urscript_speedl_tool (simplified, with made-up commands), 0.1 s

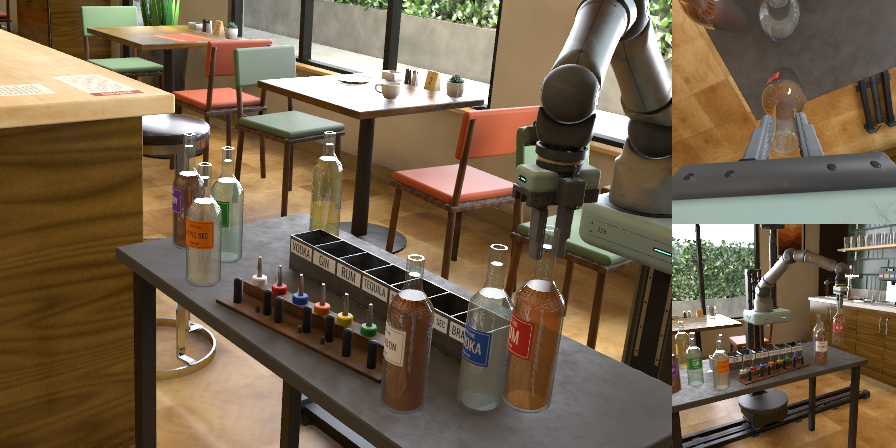R 327 423 1190, 0 100 1, 94 -1 35, 27. Base. Camera 749, 2 32 95, 100 -6 0

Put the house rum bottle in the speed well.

speedl(in_tool([0.097, 0.150, -0.086, -0.01, -0.02, -0.17]), a=5)
rq_move(216)
set_base([0.000, 0.000, 0.00])
